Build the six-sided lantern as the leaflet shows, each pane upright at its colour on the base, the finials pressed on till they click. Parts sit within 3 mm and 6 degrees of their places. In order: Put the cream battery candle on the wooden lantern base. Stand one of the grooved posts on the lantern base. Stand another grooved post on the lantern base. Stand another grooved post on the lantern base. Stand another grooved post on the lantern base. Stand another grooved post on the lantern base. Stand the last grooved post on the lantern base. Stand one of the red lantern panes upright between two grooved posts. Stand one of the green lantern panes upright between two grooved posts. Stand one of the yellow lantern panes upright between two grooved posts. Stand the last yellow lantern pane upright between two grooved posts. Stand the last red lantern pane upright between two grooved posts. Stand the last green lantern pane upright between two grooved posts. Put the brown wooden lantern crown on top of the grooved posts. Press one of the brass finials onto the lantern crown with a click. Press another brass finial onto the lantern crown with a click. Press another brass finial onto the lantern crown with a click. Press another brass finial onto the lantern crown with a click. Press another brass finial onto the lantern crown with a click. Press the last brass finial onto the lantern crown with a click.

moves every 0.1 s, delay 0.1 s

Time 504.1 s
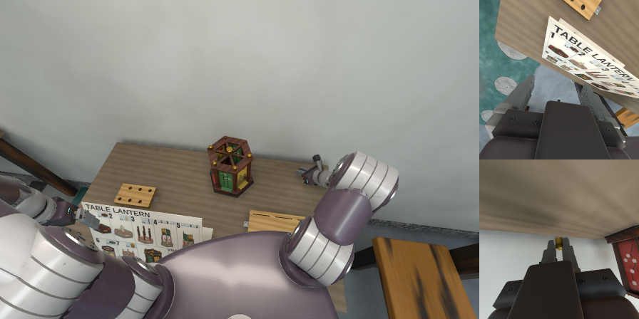C556 R575725382461564566415502448016e579624320 L382660295500600500598500521094e418549273

R499515498510504508500e498538486 Le500498500
R499514499505502503500e497527492 Le499499501
R500511499
R500505499
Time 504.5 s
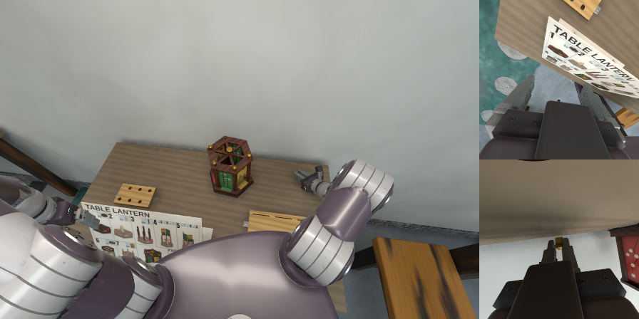C556 R575731382459550576412500452016e579640314 L382660295500600500598500521094e418548273

hold
R500499499
hold
R500499499500500500520
hold
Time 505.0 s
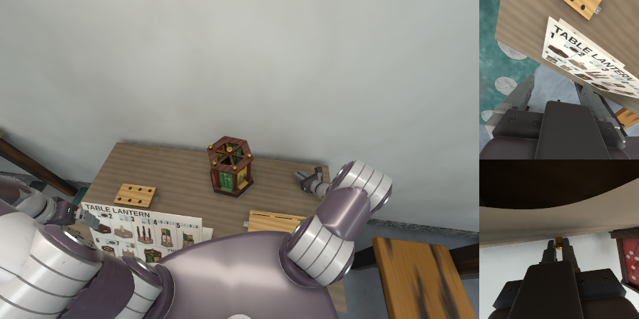C556 R575732382459550576412500453016e579642314 L382660295500600500598500521094e418548273

hold
hold
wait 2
R500488499
R500478499
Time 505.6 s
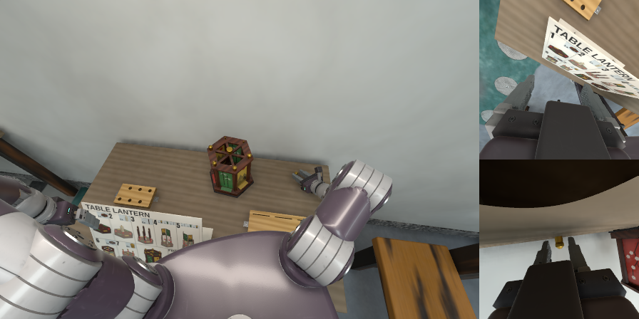C556 R575732382459550576412500453036e579642314 L382660295500600500598500521094e418548273

R500477500498499498500
R499482500495498494500
R498489501489495487500
R498495501483492481500
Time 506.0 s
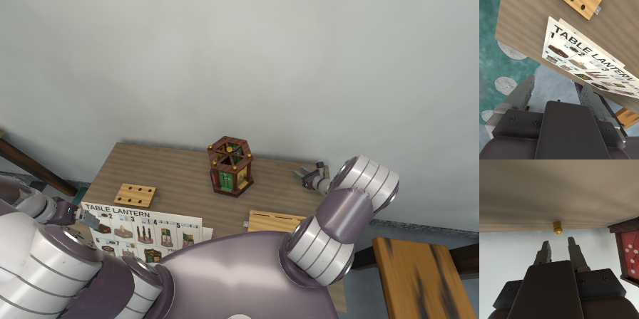C556 R575724382461554574412502452036e578631314 L382660295500600500598500521094e418548273

R498497501479489477500
R498498499476487476500
R499497499475487477500
R500497499475486478500
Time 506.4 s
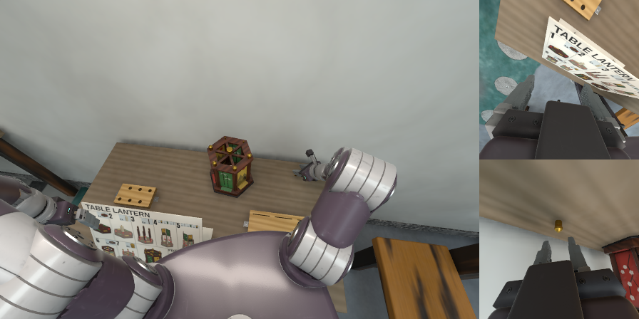C556 R574723382472583549423511437036e573616323 L382660295500600500598500521094e418548273

R500497499477486481500
R500497499479487484500
R500500498481489487500
R501506497485492490500
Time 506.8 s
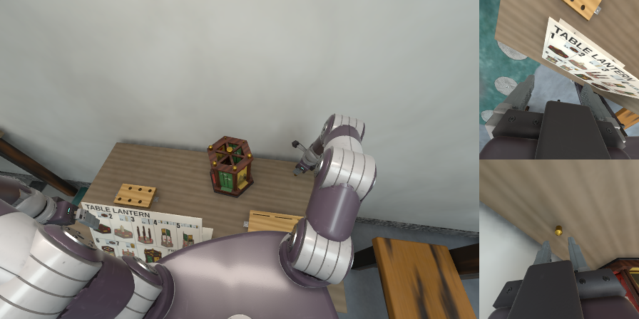C556 R574722382490598515440506420036e568605341 L382660295500600500598500521094e418548273

R502508498491495493500
R501504499496498496500
hold
hold
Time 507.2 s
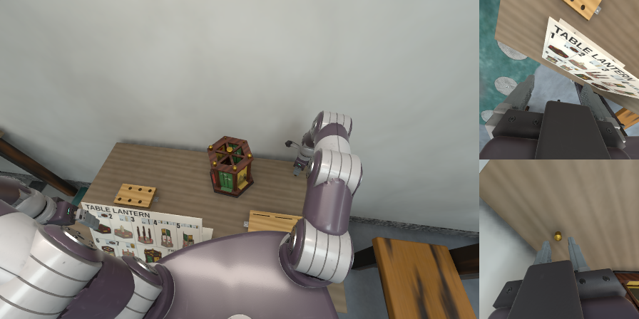C556 R575725381500600500447500415036e564608345 L382660295500600500598500521094e418548272

hold
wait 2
R501502499500492500500
R501505500500485500500
R501509500500482500500
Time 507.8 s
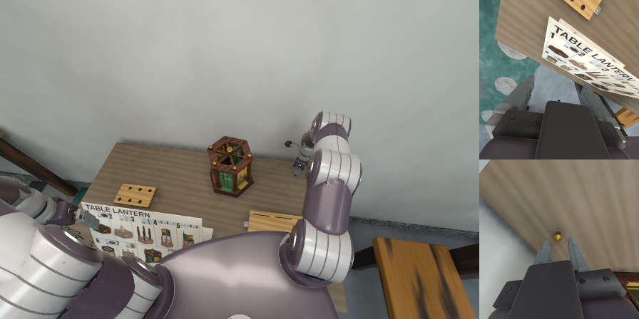C556 R575725381500600500451500413036e564609345 L382660295500600500598500521094e418548273

R501512500500484500500
R501517500500490500500
R501519500
R500513499
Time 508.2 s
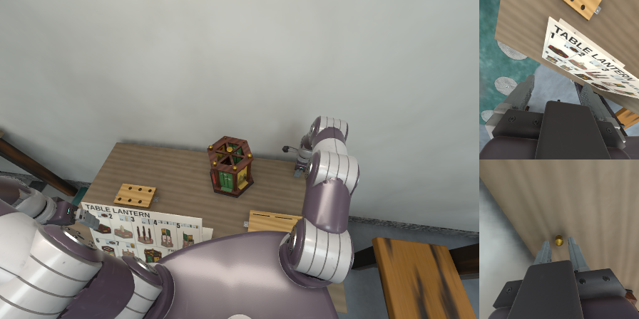C556 R575731382500600499471499404036e565614346 L382660295500600500598500521094e418548273

hold
hold
hold
R500499499501500500464
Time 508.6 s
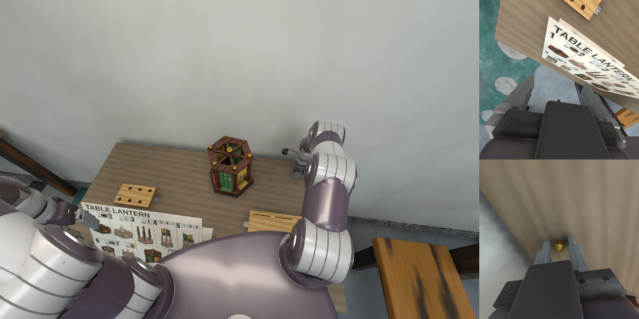C556 R575734382500600499471500404036e565618346 L382660295500600500598500521094e418548273

hold
hold
hold
hold
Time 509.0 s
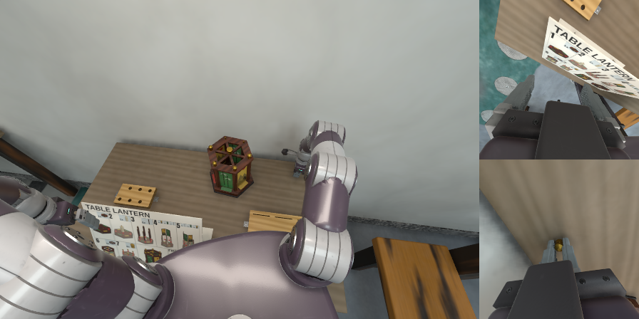C556 R575734382500600500471500404016e565618346 L382660295500600500598500521094e418548273

hold
R496489500
R489478501500499500500
R476466503500497500500
R464458504499496501500
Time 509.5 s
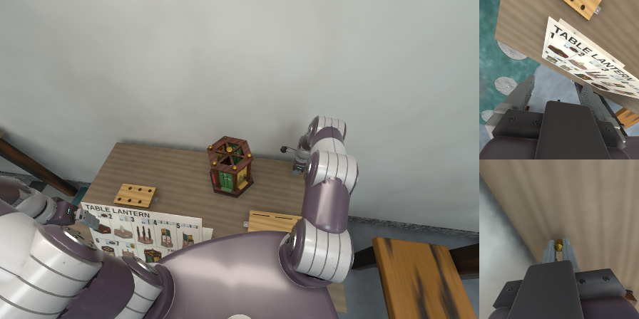C556 R572729382500600501472501404016e563613346 L382660295500600500598500521094e418548272

R457453505499495501500
R455452506499495501500
R455452506499495501500
R455452506499495501500
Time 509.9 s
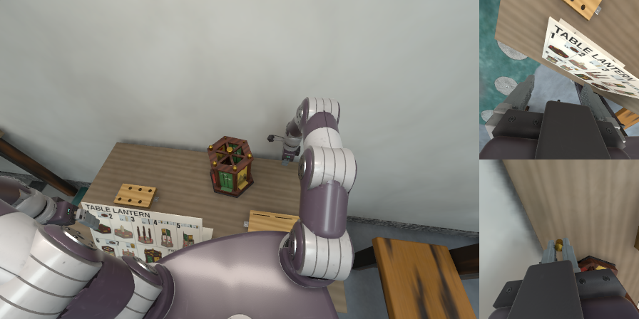C556 R555709385500600501479501402016e552596345 L382660295500600500598500521094e418548273

R455452506499495501500
R455453505499495500500
R455453505499495500500
R455452506500495501500
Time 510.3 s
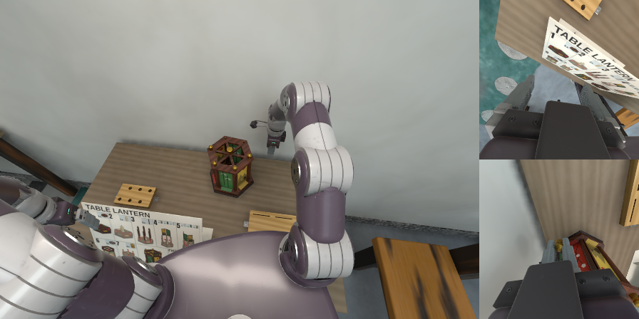C556 R536690388501600500486500401016e540582341 L382660295500600500598500521094e418548273

R454453506500495501500
R454456506499495501500
R457467505499495501500
R463481505500496501500
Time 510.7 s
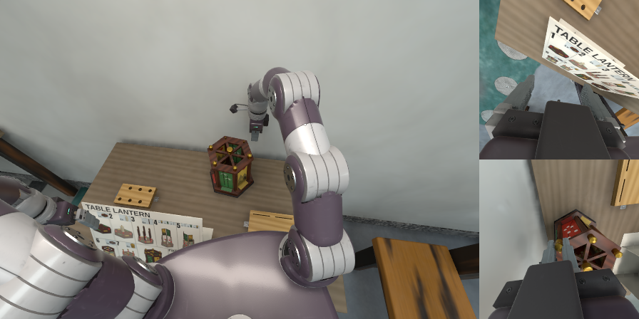C556 R517671392500600500493500400016e530573336 L382660295500600500598500521094e418548273

R475500503500497501500
R489513502
R497512500
hold
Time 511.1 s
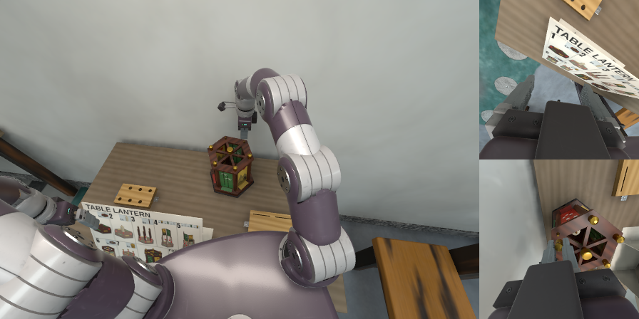C556 R508672393500600500497500400016e525576337 L382660295500600500598500520094e419548273

hold
R502499498
hold
hold
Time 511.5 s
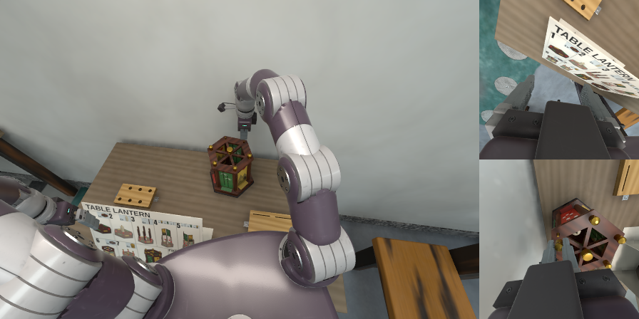C556 R508672393499600500497500400016e524576337 L382660295500600500598500521094e418548273

hold
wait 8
R502499499
hold
hold
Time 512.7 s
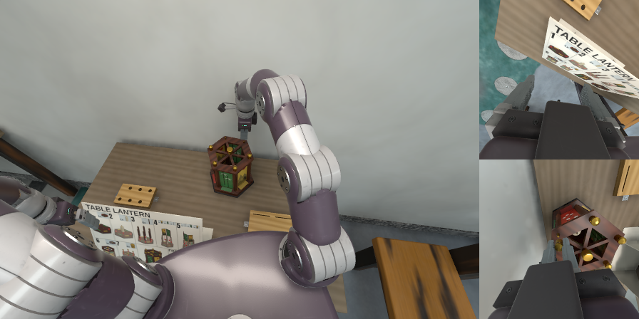C556 R508673393499600500497500400016e525576337 L382660295500600500598500521094e418548273

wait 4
R500508500
R500516501
R501515501
R502508500
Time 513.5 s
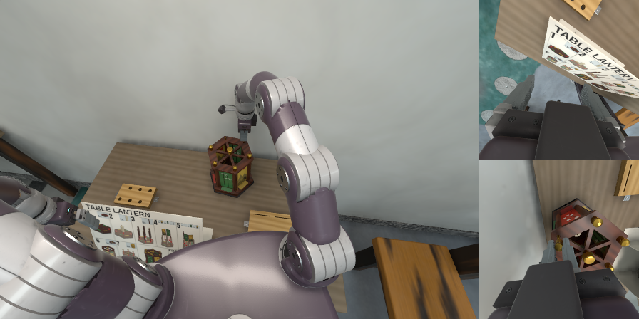C556 R508676393500600500497500400016e524579338 L382660295500600500598500521094e418548273

R502504499
R502503498
R502503499
R501503499
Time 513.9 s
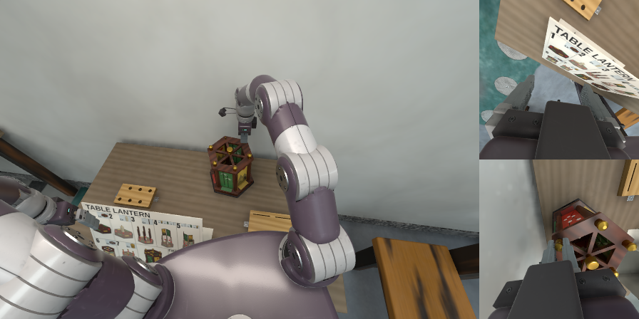C556 R508679393499600500497500400016e524580339 L382660295500600500598500521094e418548272

R501502500
hold
R501499499
hold
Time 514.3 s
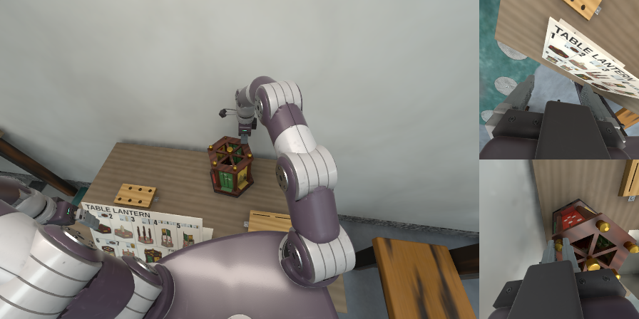C556 R509680393499600500497500400016e524581339 L382660295500600500598500521094e418548272

hold
R501502499
R501504499
hold
hold
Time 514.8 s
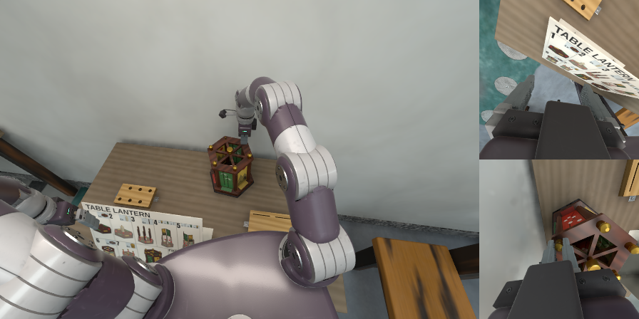C556 R508681394499600500497500400016e524582340 L382660295500600500598500521094e418548273

R501504499
R501507499
R501508498
hold
R502504498
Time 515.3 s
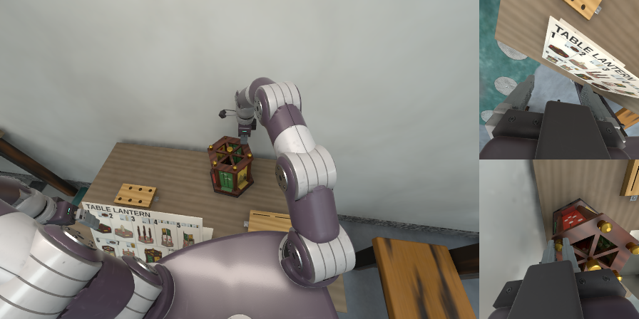C556 R508681394499600501497501400016e524582341 L382660295500600500598500521094e418548273

R502502498
R502501498
hold
hold
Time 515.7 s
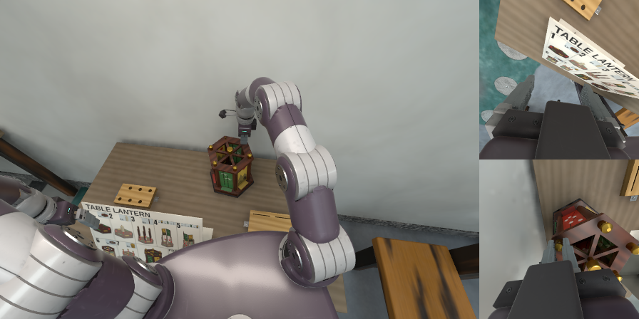C556 R508681394499600501497501400016e524582340 L382660295500600500598500521094e418548273

R501501498499500499514
hold
R501501498499500500500
hold
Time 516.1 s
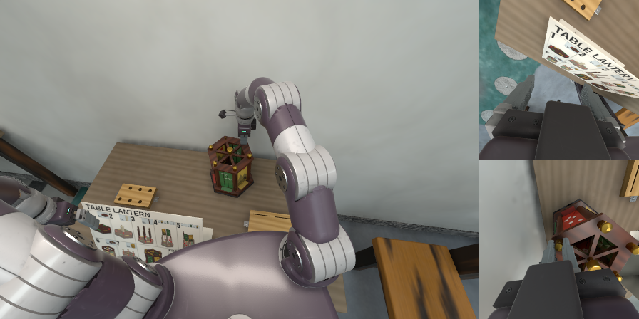C556 R508681394500600501497501400016e524582340 L382660295500600500598500521094e418548273

R502501498
hold
hold
hold
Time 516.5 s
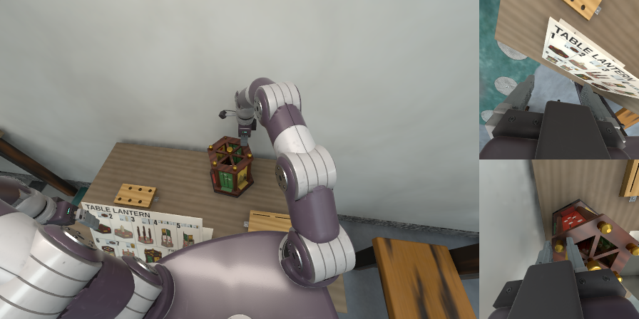C556 R509682393500600500497500400030e524582340 L382660295500600500598500521094e418548272

R501486499 L509495500
R502471498 L519491502
R506455493500498500500 L531492504
R512447486500496500500 L537496504
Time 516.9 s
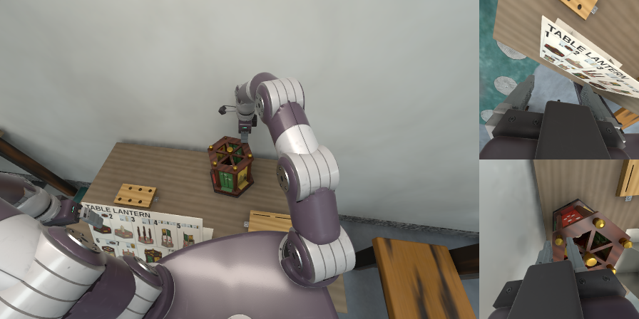C556 R509674393500600500497500400030e525579338 L387658296500600500598500521094e422547272

R523454475500492500500 L529504503
R534470464500487500500 L516510501
R540490458499485499500 L507508500
R541505455499484499500
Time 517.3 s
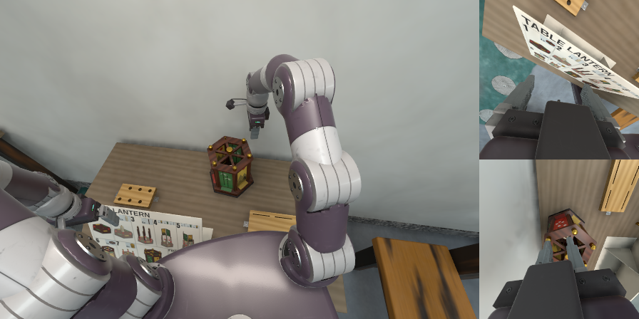C556 R519658382499600501512501401030e530562327 L397661298500600500598500521094e426545273

R542517455499484499500 L501500500
R542523456499484499500
R541528457499485499500
R540530457499485499500e519499499 Le500501500
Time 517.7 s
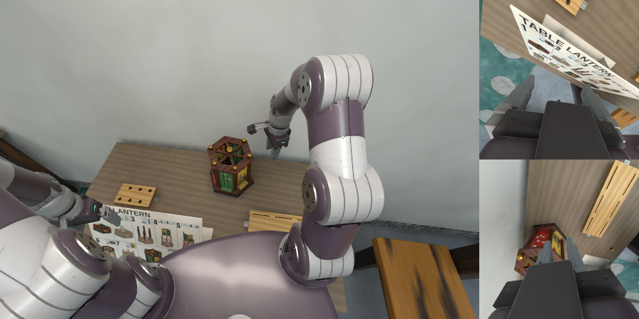C556 R536665364500600501534501406030e539555318 L397661298500600500598500521094e426546273

R539532458500485499500
R538534459500486499500
R538535459500486499500
R537534459500486499500
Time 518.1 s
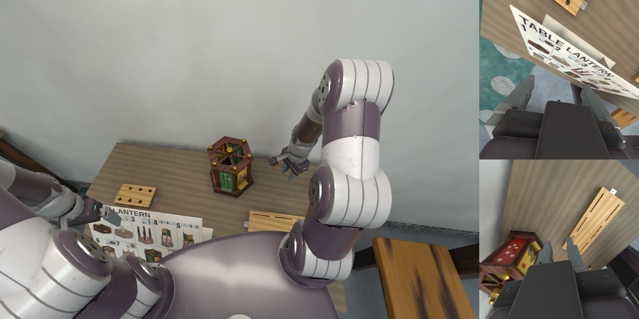C556 R552680347499600500553501415030e547557319 L397662298500600500598500521094e426546273

R537534458500486499500
R537535457499486499500
R536535457499486498500e544529507 Le500501500
R534536456500486499500e550532504 L500499499
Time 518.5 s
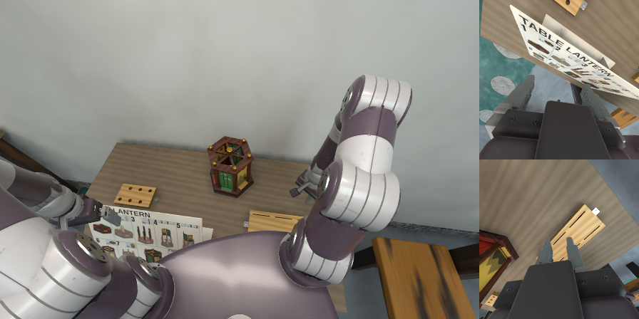C556 R567694330500600500569500428030e561566321 L397662298500600500598500521094e426546273

R533536455500485499500e554535497
R532535454500485499500e553537485 Le501500499
R530535453500486498500
R526535452500486498500
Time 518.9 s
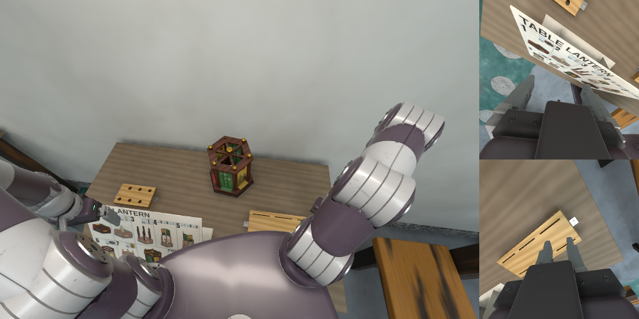C556 R580709311498600501583502444030e583580318 L397661298500600500598500521094e426546273

R521534449499486498500
R514533446499487498500
R504532444499488498500
R495530447498489499500
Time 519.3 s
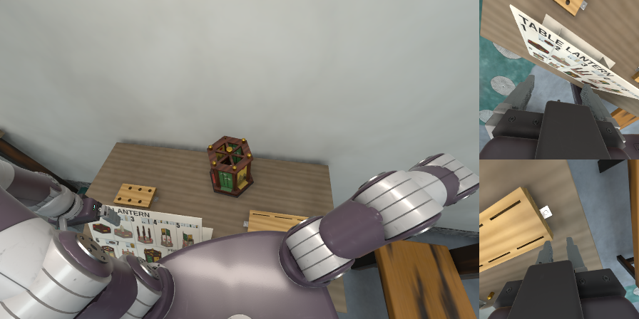C556 R587723291499600501592501461030e603596300 L397661298500600500598500521094e426546273

R493526460498492499500
R494521475499496499500
R497512488499498499500
hold
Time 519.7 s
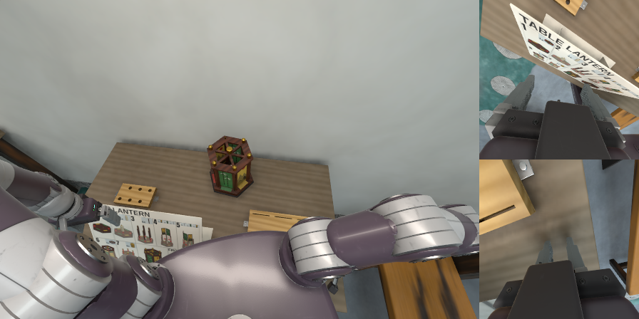C556 R585734277499600501596501471030e610610280 L397661298500600500598500521094e426546274

hold
hold
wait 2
R499500500 L499500500
L498501501
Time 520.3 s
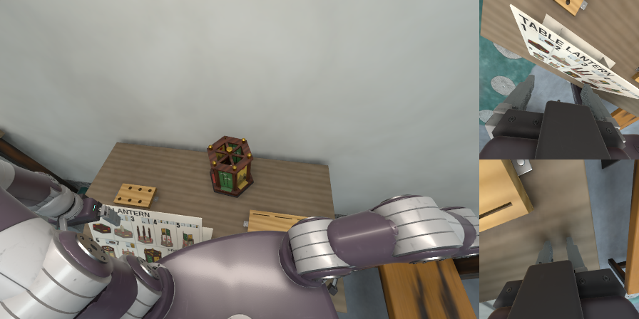C556 R585734276500600500596500471030e610611278 L397661298500600500598500521094e426546273

hold
L499500500
hold
hold
R499498500 L500498500
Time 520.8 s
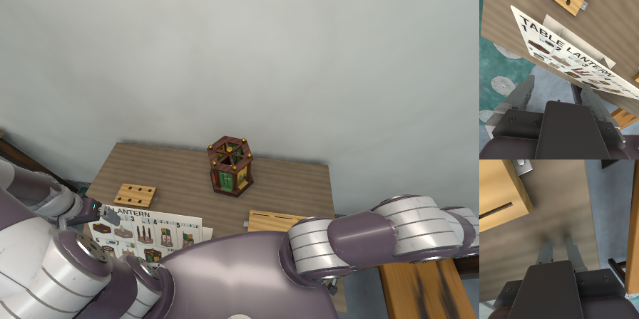C556 R585734276500600500596500471030e610611279 L396661298500600500598500521094e426546274

R499492500e500493500 L499492500e500492500
R500484500e500485500 L499484500e499484500
R500477500e500478500 L499477500e501478499
R499474500e500475500 L500475500e503477498
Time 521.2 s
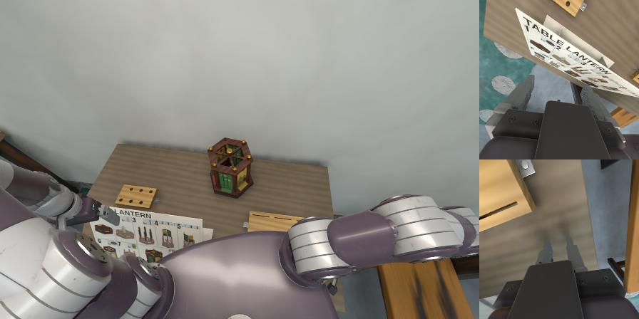C556 R585734276500600500596500471030e610612279 L396661298500600500598500521094e426547273

R500475500e500475500 L500475500e502477498
R500477500e500477500 L499477500e500478499
R499479500e500480500 L499480500e499479500
R499480500e500480500 L500481500e499480501
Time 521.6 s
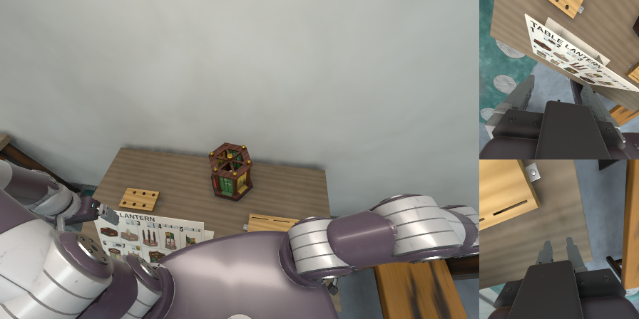C556 R584732276500600500596500471030e610611279 L396659298500600500598500521094e427546273

R500479500e500479500 L500479499e500479500
R500479500e500480500 L499479499e499479500
R500484500e500485500 L499484500e496481503
R500492500 L500492500e496489504
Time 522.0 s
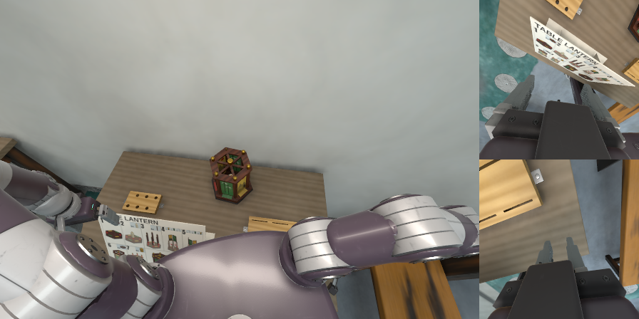C556 R585733276500600500596500471030e610611279 L396660298500600500598500521094e427547273

R499497500
hold
hold
L499499500
hold
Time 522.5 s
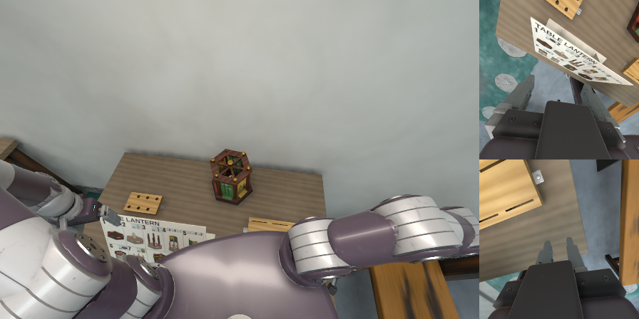C556 R584734276500600500596500471030e610612279 L396661298500600500598500521094e426546274

B501504499
B503511497
B506521494
B509531492
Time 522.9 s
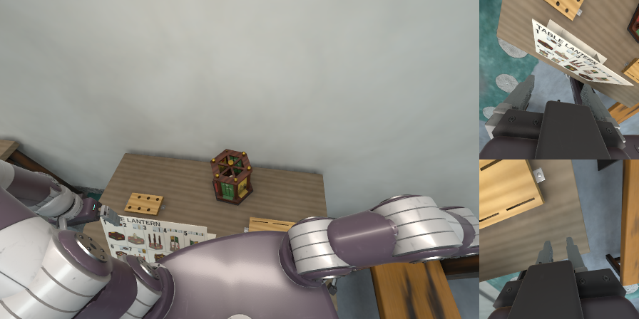C556 R583735277500600500596501471030e609612279 L395661298500600500598500521094e425546273

B511540490
B514547488
B516554486
B517560484
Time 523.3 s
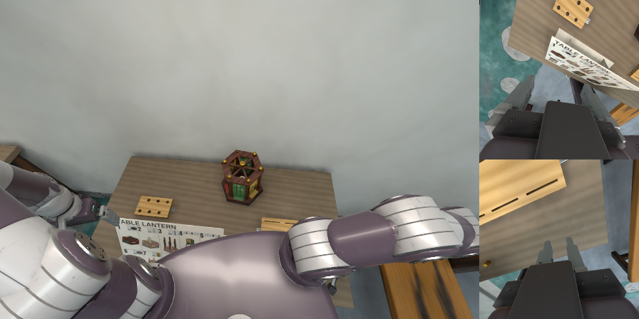C556 R584734277500600500596500471030e612612279 L396661298500600500598500521094e428546273

B518563483
B519566483
B520567483
B520567482
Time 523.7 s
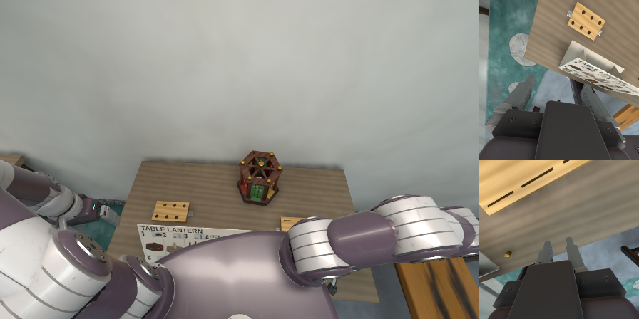C556 R584734277500600500596500471030e613612279 L396661298500600500598500521094e429546273

B519565483
B518562484
B517558485
B515551486
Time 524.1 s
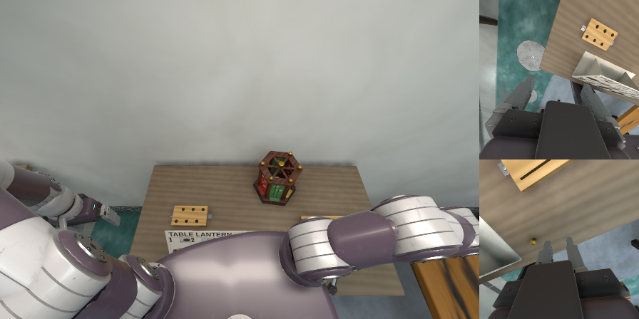C556 R585734276500600500596500471030e614612279 L397661298500600500598500521094e430546273

B513544488
B510536491
B508527493
B505517495
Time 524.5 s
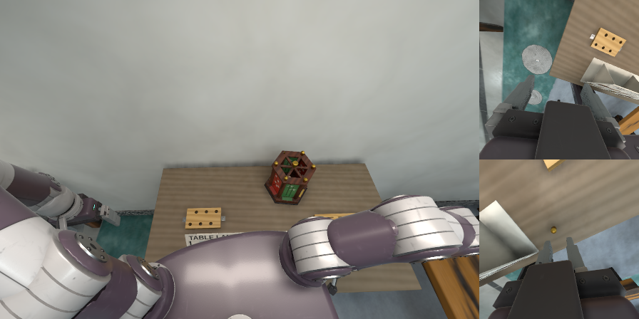C556 R585734276500600500596500471030e613612279 L397661298500600500598500521094e429546273

B502508498
hold
hold
hold
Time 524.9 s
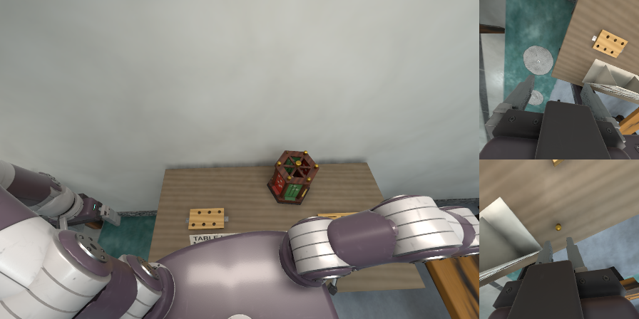C556 R585734276500600500596500471030e610612279 L397661298500600500598500520094e426546274

hold
hold
R498502500500500500506
R499508500
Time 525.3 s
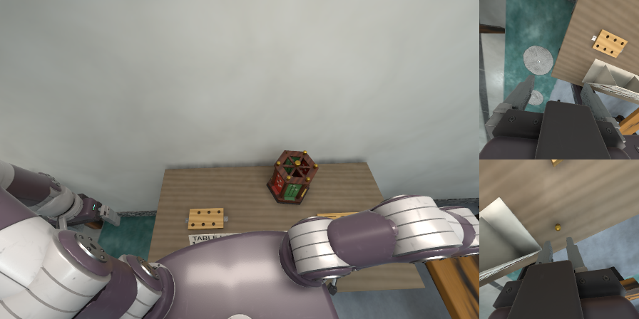C556 R585734276500600500596500471030e610612279 L396661298500600500598500521094e426546274

R499521500
R499532500
R499531500
R499523500
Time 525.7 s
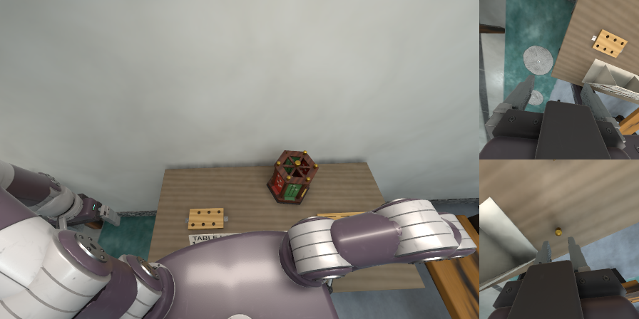C556 R584745276499600500596501471036e610620279 L396661298500600500598500521094e425546274

R499511500
hold
hold
hold
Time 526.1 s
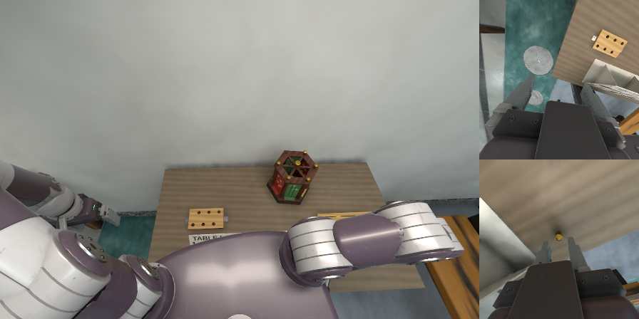C556 R584749276500600500596500471036e609626279 L396661298500600500598500521094e426546274

R500500500
hold
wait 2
R499509501
R500518503
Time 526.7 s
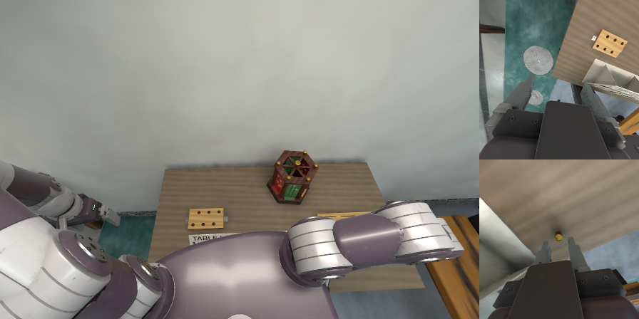C556 R584749276500600500596500471036e609626279 L396661298500600500598500521094e426546274

R500521502
R500519501500500499500
R500511500
hold
